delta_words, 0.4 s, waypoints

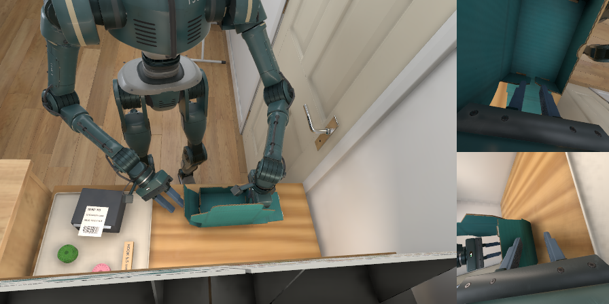R -33 825 319, 74 53 -42, -61 79 -8, 44. L 214 815 348, 1 100 -1, -13 1 99, 28. Base. Camera 875, 14 83 54, 99 -16 0

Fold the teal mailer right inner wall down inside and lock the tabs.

R right 42 up 5 away 5 tipaway 1 tipright 3 L down 10 away 3 tipaway 1 open 1 B500500500
